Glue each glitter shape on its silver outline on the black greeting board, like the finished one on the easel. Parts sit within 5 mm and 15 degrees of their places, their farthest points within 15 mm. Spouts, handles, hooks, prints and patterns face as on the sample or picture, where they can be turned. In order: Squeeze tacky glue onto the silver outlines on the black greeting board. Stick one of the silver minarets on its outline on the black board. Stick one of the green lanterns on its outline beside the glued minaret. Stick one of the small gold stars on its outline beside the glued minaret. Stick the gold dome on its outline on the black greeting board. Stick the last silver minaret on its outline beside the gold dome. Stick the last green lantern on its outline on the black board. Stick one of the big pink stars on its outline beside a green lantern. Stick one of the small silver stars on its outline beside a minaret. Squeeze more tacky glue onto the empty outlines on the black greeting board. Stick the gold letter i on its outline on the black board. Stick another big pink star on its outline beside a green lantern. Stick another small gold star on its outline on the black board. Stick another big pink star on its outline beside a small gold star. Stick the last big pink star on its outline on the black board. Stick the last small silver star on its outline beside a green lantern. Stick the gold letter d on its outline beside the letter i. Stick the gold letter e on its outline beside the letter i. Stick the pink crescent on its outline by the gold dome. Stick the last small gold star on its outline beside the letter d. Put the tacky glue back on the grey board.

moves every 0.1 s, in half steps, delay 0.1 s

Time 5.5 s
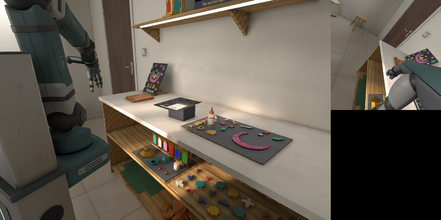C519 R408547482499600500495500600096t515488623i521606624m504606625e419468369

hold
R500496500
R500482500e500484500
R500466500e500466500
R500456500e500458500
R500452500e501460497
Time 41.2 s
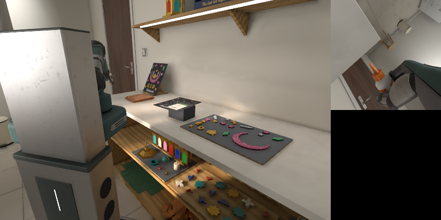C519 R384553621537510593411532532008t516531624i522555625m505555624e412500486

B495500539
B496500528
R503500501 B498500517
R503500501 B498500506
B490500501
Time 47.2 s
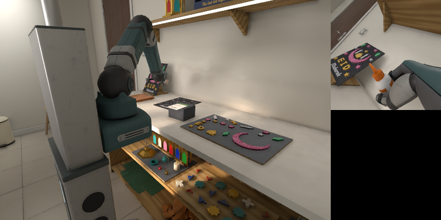C519 R497560580505574567532436570008t516531624i522555625m505555624e474477463

R424530482517506571500
R423530483515504572500t503514496
R423530483515504572500
R421532484512502572500
R426538486511502573500
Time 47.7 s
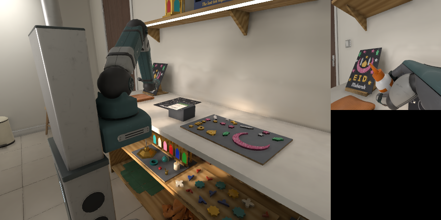C519 R474567576463551578572462559008t516532624i522555625m505555624e469480467

R434546486509502569500
R452556489507502554500
R472560496505502536500
R487556498501500518500
R497544499500500504500
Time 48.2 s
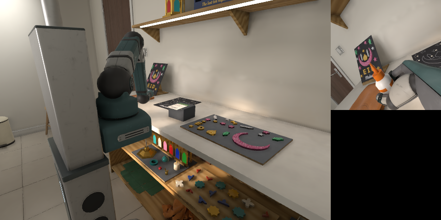C519 R460580573446523581583498556008t516532623i522555625m505555624e463492474

R499524498
hold
hold
hold
R503504501497500499500
R503510501496500500500
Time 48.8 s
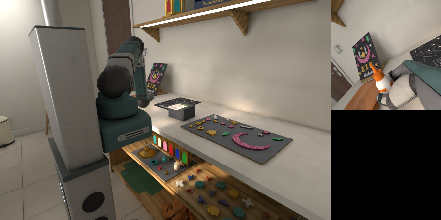C519 R460585573445522581583498556008t516532623i522555625m505555624e463497477

R500514500494500501500
R500516500494500501500
R502514499
R502512499498500501500
R500510500
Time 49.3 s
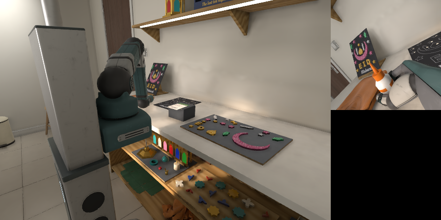C519 R460589573445525580583501556008t516532623i522555625m505555624e463498477

R500506500
hold
hold
Rt501507499i499494498m500499500
Rt499500500i500499500m500499500
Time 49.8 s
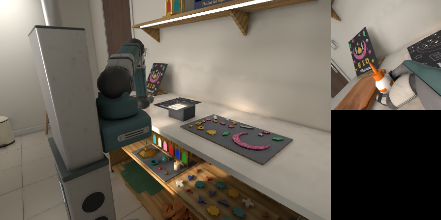C519 R460590573445526580583502556008t516532623i522555625m505555624e463499478

Rt500498500i500502500m500502500
Rt500497500i500503500m500504500
Rt500490500i500515499m500515500
Rt500475500i501529499m500523501
Rt500475500i500530499m500527501
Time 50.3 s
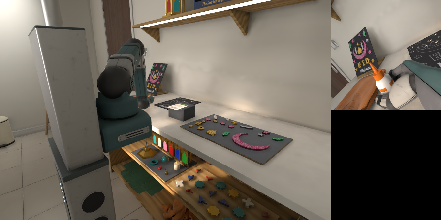C519 R460590573445526580583502556024t515525624i522564625m505564624e463499478

Rt500484500i499519500m499520501
Rt500495500
hold
hold
Ri500499500
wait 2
R517492474500504500500
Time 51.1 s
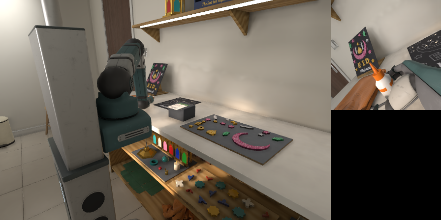C519 R460590573445526580583502556068t515505624i521588625m504588626e463499478

R535484449500506500500
R543470439500508500500
R541462440500508500500
R533460450500508500500
R522464463
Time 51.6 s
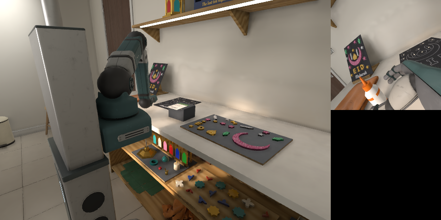C519 R469584561450526583586502551068t515505624i521588625m504588626e467490473

R512476481
R504492495
R500500500500500500500
hold
R500500500
Rt500498500i499503500m500495498
Rt500493500i498509500m500480490
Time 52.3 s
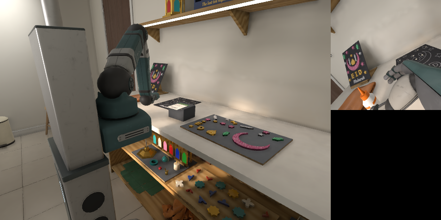C519 R472579556452526584587502549068t515505624i521588625m504588626e469484470

Rt500487500i496514500m501460470
Rt500485499i495513499m502462455
Rt500489498i496509498m502477460
Rm501493477
Rm501499492
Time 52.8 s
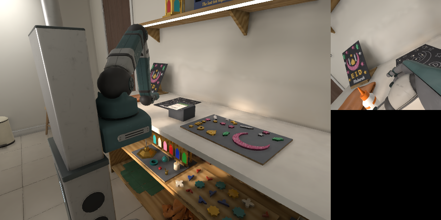C519 R472579556452526584587502549069t515490624i516604624m505545583e469485470

hold
Rm500500499
R502494499t500513502i500494502
R509472492498500497500t500516500i500488501
R523454479494502490500t500516497i500488501
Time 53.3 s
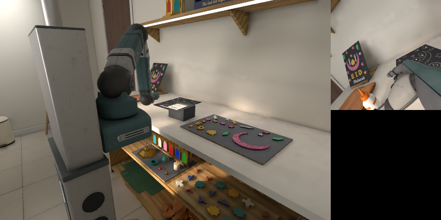C519 R473578556452526584587501549064t515494624i515602625m506544575e469484470

R554462454488506479500t500512491i500489497
R583478432482510469500t501513484i500489489
R594484423477510465500i501487482
R596482419475510466500t501512490i501489485
R596480419474510469500t501511496i501491492
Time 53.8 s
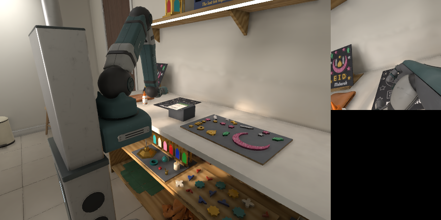C519 R492571540467549581589487544031t516515609i516579612m506544575e475470458

R595478420474510469500t501510498i501490498
R597478421473508470500t501510500i501488500
R599478420469508472500t499499499i500498499m500500499
R599478420469508475500t500506497i501493496m500500497
R598480418468508477500t500498500i501497500m500499500
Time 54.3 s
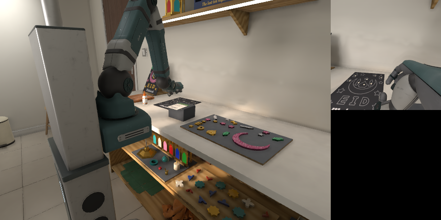C519 R518566518491575566587473542014t517526606i517568607m506544574e481457439

R598486418469508479500t500501501i500496501m500500501
R601492419467506480500t501501501i500499502
R601500419465506481500t500501500i500499500
R601506419465504484500t501510496i502490496m500500498
R600512417464504487500t500501500i500499500m500500499
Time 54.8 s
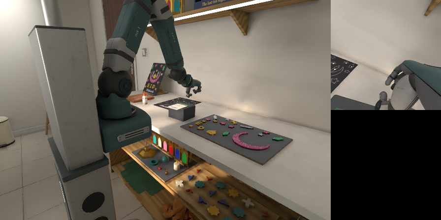C519 R544565496509591541584471546010t517529606i518564607m506544574e484452425

R600520417465502488500t501506498i501495498m500500498
R598528418466500490500t500497502i499505502m500500501
R599536420465498493500
R597542421466496494500
R595548420466494494500
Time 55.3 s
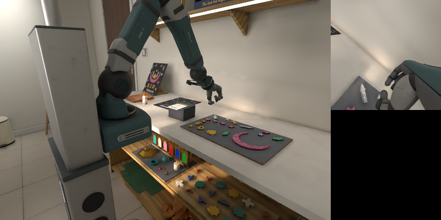C519 R570572474518598510581480554007t518531606i518563607m506543574e494455422

R593550421467492496500
R588550424469490500500
R578548432472490500500
R563544446478492502500
R543538463486494499500
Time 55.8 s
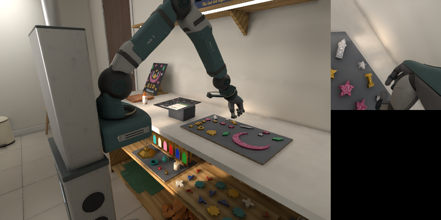C519 R593586454519597483576496564008t518531606i518563608m506543574e511465420

R524532478492496498500
R510518489
hold
R501500497500500500500
hold
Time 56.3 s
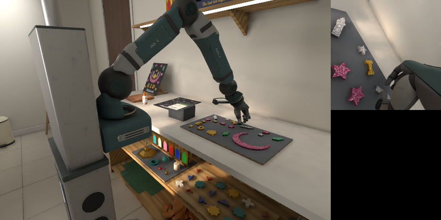C519 R598591450519596479575500566008t518531606i518563608m506543574e517471420

hold
R502506499
R501510497
R501514497
R501516497
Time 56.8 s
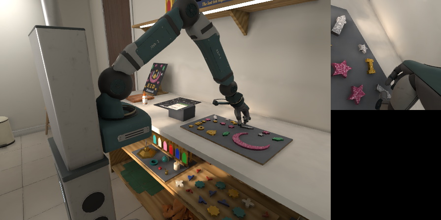C519 R598593449519596478575500566008t518531606i518563608m506543574e518471420

R499514498500500500500
R500510500
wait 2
Rt500501500i500499500
Rt500505500i500495500
hold
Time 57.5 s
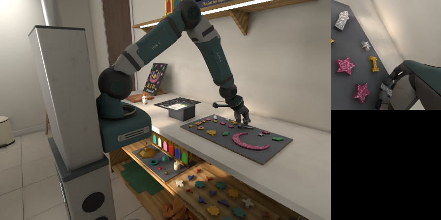C519 R598595449519596478575500566008t518531606i518563608m506543574e519473420

Ri501495500
Ri501495500
Rt500498499i500499499
Rt500500498i500498498m500500497
hold
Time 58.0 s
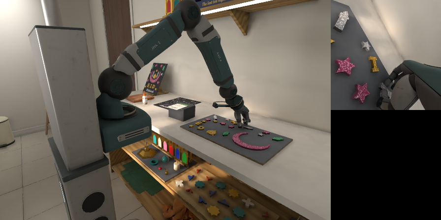C519 R598595449519596478575500566001t518534606i519558608m506543574e519473420

Rt500503499i500497499m500500497
Rm500500497
Rm500500497
Rt501503499m500500497
R496486505i501497499m500500497
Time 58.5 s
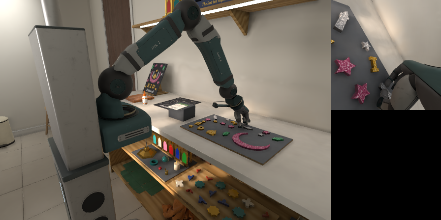C519 R598595449519596478575500566001t518534606i518558607m506544569e519473420

R490462515500496500500m500500497
R476454545500490500500
R453464581500482500500
R440478603498476501500t500504499i500497499m500501499
R437486610498476501500
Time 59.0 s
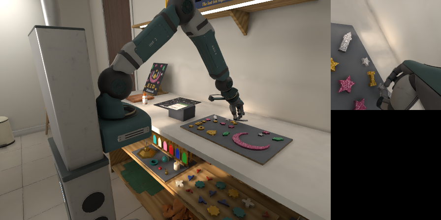C519 R592587459521596480570500572001t518534606i519557608m506544566e513468423

R435494613500476500500
R433496614500474500500
R433496614500476500500
R435496613502476499500
R435498613502476499500
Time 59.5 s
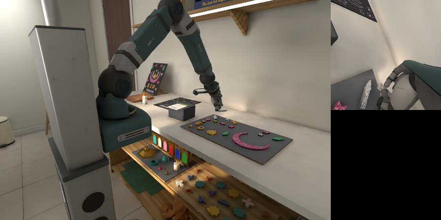C519 R575585489525596484550501586001t518535606i518558608m506545565e505467434

R433500614500476500500
R432500613501478502500
R432498613500478500500
R432500613500478500500
R432502613502480499500
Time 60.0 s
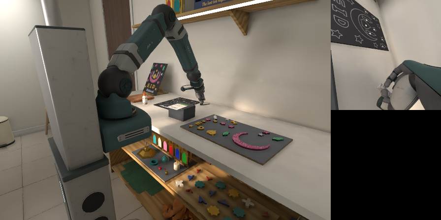C519 R558585519528595490530501595001t518535606i518558608m506545565e498471447

R432504613502480499500
R434504612500480500500
R434504612500482500500
R433506610502482499500
R433508610502482499500
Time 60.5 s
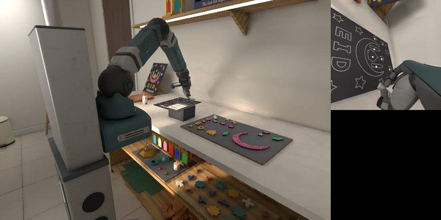C519 R541586550530595496511501599001t518535606i518558608m506545565e492482460

R433510610502484499500
R439510601502486499500
R447512587502488499500
R459516564502492499500
R473524541502494499500
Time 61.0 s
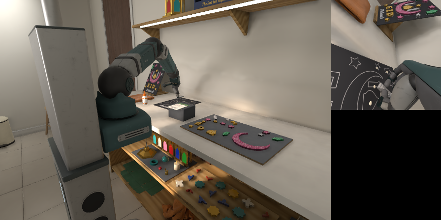C519 R525588578530595500497501600001t518535606i518558608m506545565e486501473

R486520523
R495510508
hold
hold
R500500500501502502500
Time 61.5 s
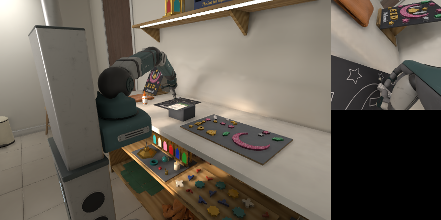C519 R521592584531595502494500600001t518535606i518558608m506545565e484509476

R503500501501506506500
R504502500501512509500
R507504500501516513500
R507506500499518514500
R504510500499512510500i501496498
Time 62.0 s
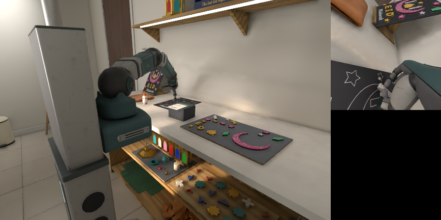C519 R522593584524597500502499600001t518535606i518558608m506545565e485511476

R502514499500506504500
R500512500501504502500
R500508500
R500504500500500500500
hold
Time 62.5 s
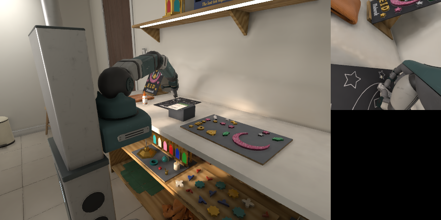C519 R522596584519598499509500600001t518535606i519557608m506545565e486514477

hold
Rt500502500i500498499
Rt500499500i500499500
Rt500498500i500502500
Rt500495500i500505500
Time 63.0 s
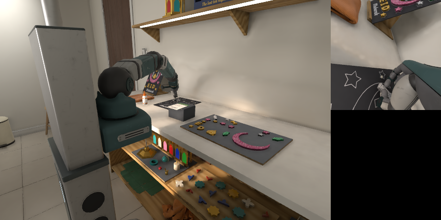C519 R522596584519598498509500600001t518535607i519557608m506545565e486514477

Rt500492501i499510500m500499502
Rt500494501m500499505
Rt500496500m500499507
Rm500500506
Rm500500504
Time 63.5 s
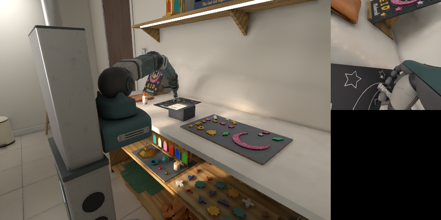C519 R522596584519598498509500600013t518527607i518567608m506543569e486514477

Rm500500503
hold
hold
R498500497
R494502494
R491502493
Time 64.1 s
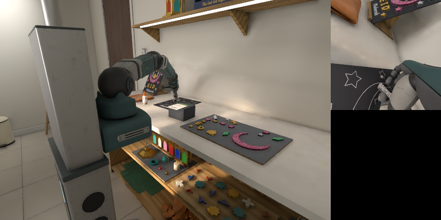C519 R522596584519598498509500600014t518527607i518567608m506543574e486514477

R490502492
R491502489
R492502486500498500500
R495500487
R495502487
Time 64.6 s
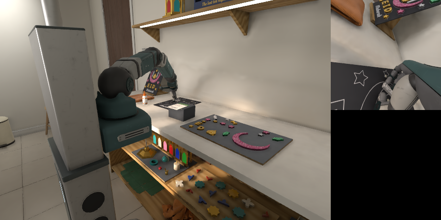C519 R520597581519598499508500600014t518527607i518567608m506543574e485509476

R496500486
R498500485
R501498486500502500500
R503498486
R506500487
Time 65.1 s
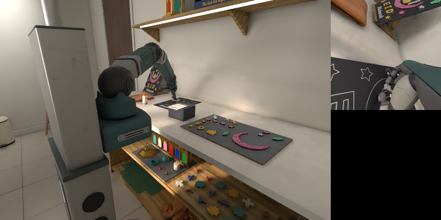C519 R519597577519598499508499600014t518527607i518567608m506543574e484504475

R509500488500502500500
R508500490
R506500494
hold
hold
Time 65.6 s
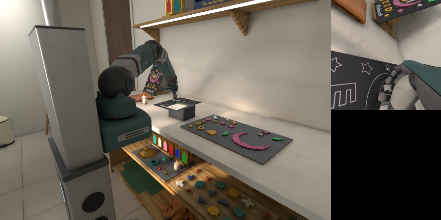C519 R520597575519598499510499600014t518527607i518567608m506543574e485501474

hold
R507486503
R515474505500502500500
R521480508
R525494511500504500500
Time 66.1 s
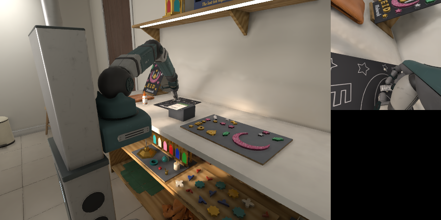C519 R522594575519598498510500599014t518527607i518567608m506543574e486501473

R517502509
R507502503
hold
hold
R509494507
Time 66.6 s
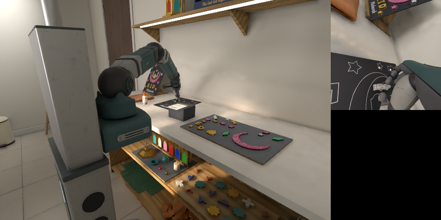C519 R525593577519598498512500599014t518527607i518567608m506543574e487504474

R517488513
R524492521
R528500523500502500500
R523508519
R516512511500500500500
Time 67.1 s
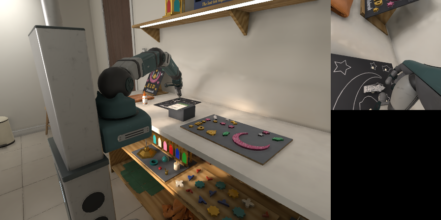C519 R530592581519598497513500599014t518527607i518567608m506543574e489512475

R510508506
hold
hold
hold
R500506500500500500500
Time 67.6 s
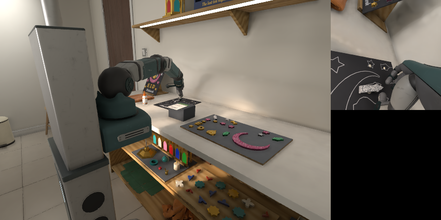C519 R532594582520598497513500599014t518527607i518567608m506543574e490518476

R503512501
R503514501
R500512500
R498506501
R498502504
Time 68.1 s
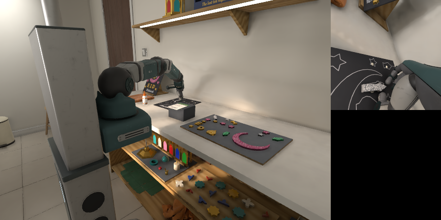C519 R533597583520598497513500599014t518527607i518567608m506543574e490521476

R499500505
R499500505
R499500505i499500500
R499500505
hold
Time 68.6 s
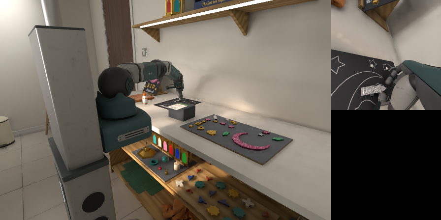C519 R532597584519598497513500599014t518526607i517567608m506543574e490524476

hold
hold
R507478484
R515458463498504501500
R527454428494510506500
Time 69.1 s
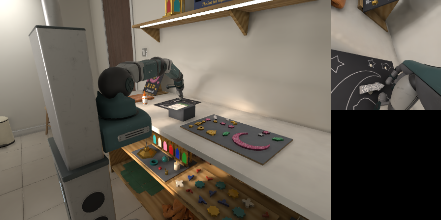C519 R533594582520598497513500599014t518526607i517567608m506543574e490521476

R537466399491516508500
R544472386489518509500
R544476383489518509500
R546480382489520509500
R546482382489520509500
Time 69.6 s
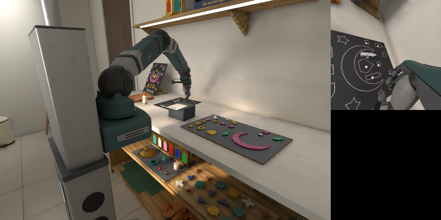C519 R543586554512598487528509596014t518526607i517567608m506543574e494491465

R549482383489522509500
R550482381488522512500
R550484381488524512500
R550486381490524511500
R552486380490526511500
